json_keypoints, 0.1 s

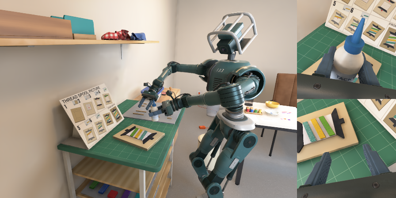R 574 -73 124, 54 53 -65, 70 -71 1, 60. L 548 151 171, 93 -13 -35, -14 -99 0, 38. Base. Camera 659 1065 550, -10 -95 -31, -99 11 0
{"right": {"points": [508.8, -136.9, 202.3, 545.9, -44.9, 123.7, 602.2, -101.7, 124.5]}, "left": {"points": [436.9, 166.5, 212.3, 544.4, 122.2, 170.7, 552.4, 180.1, 170.8]}, "base": [0.0, 0.0, 0.000]}

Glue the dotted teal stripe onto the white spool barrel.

{"right": {"points": [487.6, -178.6, 210.2, 537.1, -93.0, 131.4, 584.7, -157.3, 131.9]}, "left": {"points": [454.5, 122.1, 209.6, 560.5, 76.1, 169.2, 570.0, 123.7, 169.2]}, "base": [0.1, 0.1, 0.000]}
